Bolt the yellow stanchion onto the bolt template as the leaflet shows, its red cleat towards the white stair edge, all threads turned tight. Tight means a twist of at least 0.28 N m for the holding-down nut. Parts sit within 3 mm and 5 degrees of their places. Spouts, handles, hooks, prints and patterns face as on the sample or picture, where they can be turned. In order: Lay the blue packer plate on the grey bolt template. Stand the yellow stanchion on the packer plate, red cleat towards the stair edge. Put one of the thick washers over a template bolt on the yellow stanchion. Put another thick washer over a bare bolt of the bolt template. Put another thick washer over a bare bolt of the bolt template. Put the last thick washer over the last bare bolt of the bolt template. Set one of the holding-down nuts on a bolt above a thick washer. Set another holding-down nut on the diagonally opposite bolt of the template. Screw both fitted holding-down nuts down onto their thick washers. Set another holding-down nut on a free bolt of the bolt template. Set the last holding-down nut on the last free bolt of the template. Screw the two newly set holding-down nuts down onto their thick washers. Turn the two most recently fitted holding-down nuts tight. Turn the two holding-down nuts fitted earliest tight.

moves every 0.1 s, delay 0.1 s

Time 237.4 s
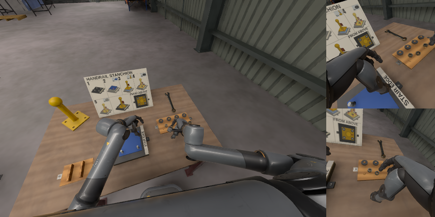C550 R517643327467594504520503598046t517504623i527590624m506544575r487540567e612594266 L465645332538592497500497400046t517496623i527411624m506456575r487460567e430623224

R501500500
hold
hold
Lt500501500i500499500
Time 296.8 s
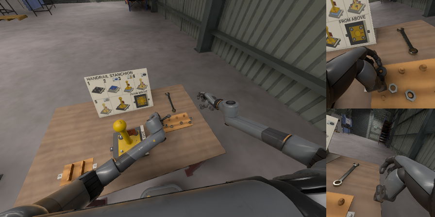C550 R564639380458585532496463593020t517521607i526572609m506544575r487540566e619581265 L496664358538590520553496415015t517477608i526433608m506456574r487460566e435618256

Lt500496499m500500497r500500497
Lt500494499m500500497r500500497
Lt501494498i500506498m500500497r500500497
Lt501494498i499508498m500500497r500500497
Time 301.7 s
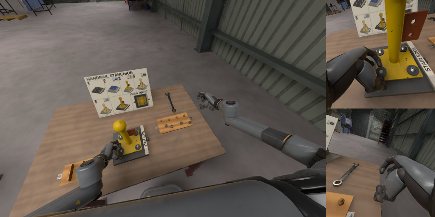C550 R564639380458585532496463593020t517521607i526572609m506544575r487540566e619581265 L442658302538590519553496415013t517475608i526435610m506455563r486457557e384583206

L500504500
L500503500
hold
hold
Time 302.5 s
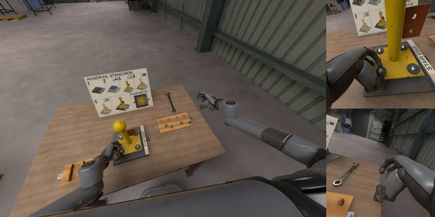C550 R564639380458585532496463593020t517521607i526572609m506544575r487540566e619581265 L442660302538590520553496415013t517475608i526435610m506455563r486457557e384584206

Lt500502500i500498500
Lt499503500i500497500
Lt500505500i501494500m500501504r500501504
Lt500502499i500495499m500502507r500502506
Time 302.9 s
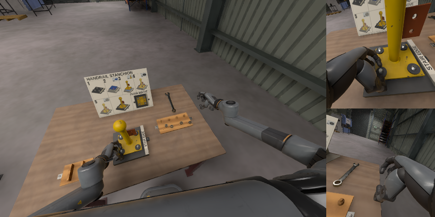C550 R564639380458585532496463593020t517521607i526572609m506544575r487540566e619581265 L441660302538590520553496415018t516478608i526431610m506455564r487458557e384584206

Lt501501500m500501508r500503507
Li500499499m500500507r500501505
Lm500499505r500500504
hold
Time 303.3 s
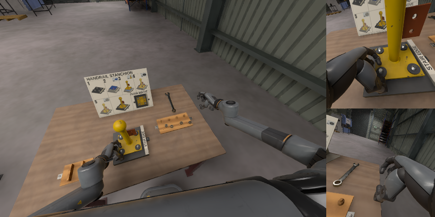C550 R564639380458585532496463593020t517521607i526572609m506544575r487540566e619581265 L441660302538590520553496415020t517479608i526428609m506456573r487460565e384584206

Lr500500502
Lm500500501
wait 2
L498496498t500505500i501495500
L496490495
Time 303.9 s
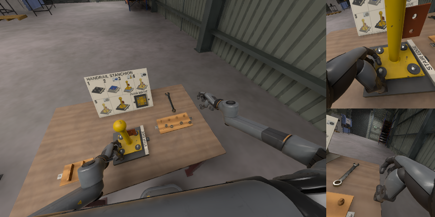C550 R564639380458585532496463593020t517521607i526572609m506544575r487540566e619581265 L441659302538590520553496415021t517480608i526427609m506456575r487460566e384583206

L500483491e493483497
L508480487502500499500e495484494
L528483488505501496500
L547488490507501494500
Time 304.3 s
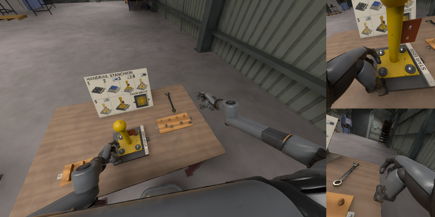C550 R564639380458585532496463593020t517521607i526572609m506544575r487540566e620581265 L446652298540589522553498415027t517484608i527423609m506456575r487460566e383579203

L559492495507502494500e525542493
L562494502505504495500e527545505
L560497514503507496500e527546521
L556498524501510498500e526543535
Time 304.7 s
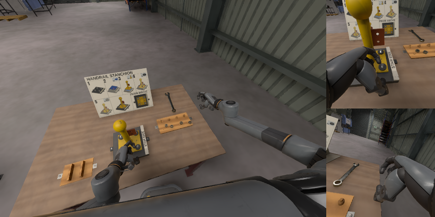C550 R564639380458585532496463593020t517521607i526572609m506544575r487540566e619581265 L472649299548584527548501412027t517484608i527423609m506456575r487460566e394599205

L552502533499513500500e523537550
L549505540498515502500e521529562
L543509546496517505500e519519572
L537511551495518507500e518508577
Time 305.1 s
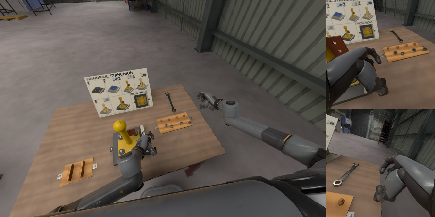C550 R564639380458585532496463593020t517521607i526572609m506544575r487540566e620581265 L493651315549586514528499404027t517484608i527423609m506456575r487460566e404612230

L532512555496519508500e519498575
L528511556497518508500e522490570
L525509553499515507500e523487561
L522507547500513505500
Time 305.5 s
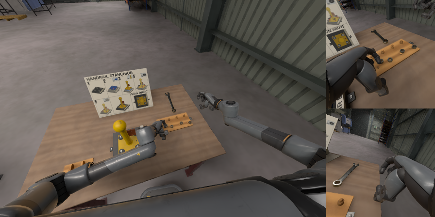C550 R564639380458585532496463593020t517521607i526572609m506544575r487540566e619581265 L506656337541591498503496400027t517484608i527423609m506456575r487460566e414609260

L517505535500509503500
L511503524500505501500
L504502512500502500500
hold
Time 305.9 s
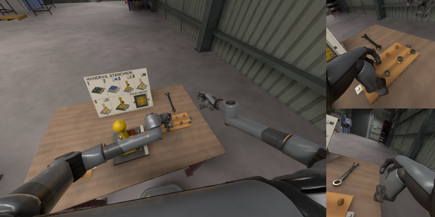C550 R564639380458585532496463593020t517521607i526572609m506544575r487540566e619581265 L512658348538592493493496400027t517484608i527423609m506456575r487460566e420606271

hold
L499500500
L501502500t500497500i500503500
L508510500t500495500i500505500
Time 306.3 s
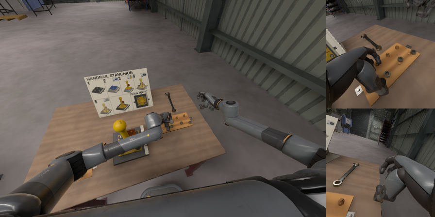C550 R564639380458585532496463593020t517521607i526572609m506544575r487540566e620581265 L512658348538592494493496400027t517484608i527424609m506456575r487460566e421606271

L513519500
L511519500t500496499i500505500
L504515500i500505500
L500508499501500500500t500498500i500505500
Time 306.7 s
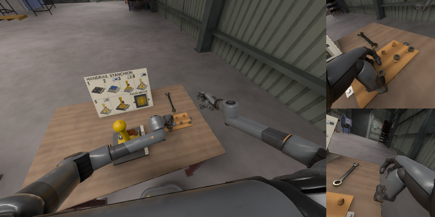C550 R564639380458585532496463593020t517521607i526572609m506544575r487540566e619581265 L516666348538592494493496400018t517478607i526430609m506456575r487460566e426608270

Lt500498500i500505500
Lt500498500i500505500
Lt500497500i500505500
Lt500497500i500505500
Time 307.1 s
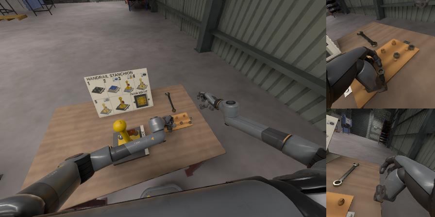C550 R564639380458585532496463593020t517521607i526572609m506544575r487540566e620581265 L516666348538592494493497400013t517476607i525436609m506456575r487460566e426609270

Lt500496500i500505500
Lt500496500i500505500
Lt500496500i500505500
Lt500500499i500501500
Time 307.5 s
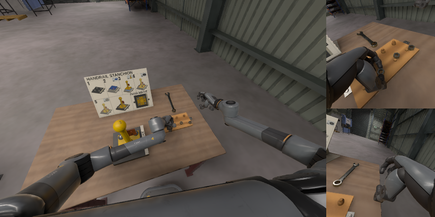C550 R564639380458585532496463593020t517521607i526572609m506544575r487540566e620581265 L516666348538592494493497400007t517472608i525441609m506456575r487460566e426609270

Lt500498499i500503498m500500499r500500499
Lt501495497i500505496m500500497r500500497
Lt501494498i500506496
R498502497499502501500t500497500i500503500 L499499500t501494498i499507497m500500497r500500497
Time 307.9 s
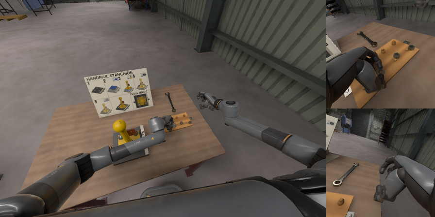C550 R564639380458585532496463593020t517521607i526572609m506544575r487540566e619581265 L516666348538592494493497400006t517471607i525441609m506456572r487460564e426609270

R492511485494511504500t500495500i500505500 L499494500t501494498m500500497r500500497
R486522471489520507500e505491496 L499489498m500500497
R483527463485524507500e504491499 L496482493500500499500m500500497r500500497e488496499
R483526462484525505500e501496502 L491479485501499497500e480499490
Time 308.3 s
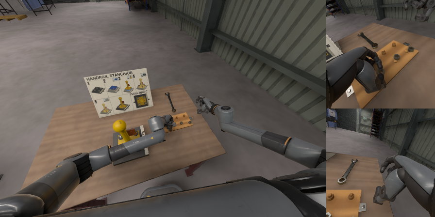C550 R559646370458586531522477595027t517516607i527576609m506544575r487540566e621579264 L515662347538592495493497400005t517471607i525441609m506456569r487460561e423608269

R485525465483524502500 L482483469505496492500m500500497r500500497e470509464
R486522468482521499500 L474489455509493487500e465516436
R488517474484515498500 L468493446510493486500
R491512481489510499500 L466495444509495489500i499508496m500500497r500499499
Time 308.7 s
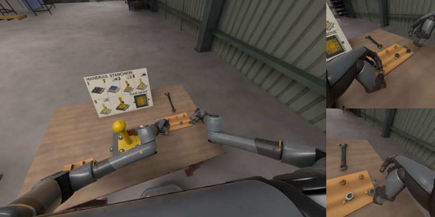C550 R554656356466592521550499587027t517516607i527576609m506544575r487540566e619581266 L505656331552585508502508400005t517471607i525441609m506456566r487460558e410613246

R496507490494506500500 L465497446508497493500
L464497448506498496500
L461496451504500499500m500499499r500499499e475475436
L457496455503503500500e473465446
